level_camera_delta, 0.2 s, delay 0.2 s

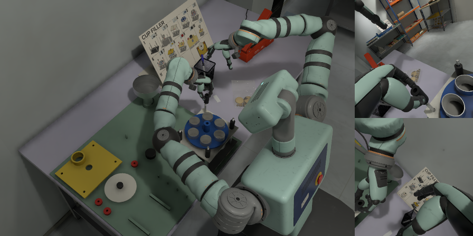R 152 898 1005, 0 100 0, -78 0 62, 81, tips 13 -10 103, 18 89 104, 3 90 105. L 104 1019 936, 16 97 -21, -80 0 -60, 6, tips 14 -27 104, 14 -53 105, 5 -38 53. Base. Camera 1993, -1 78 63, 100 1 0

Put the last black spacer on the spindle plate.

R500500500500500500500 L497507500501500500494t501491497i501508498m500500500 B500500500
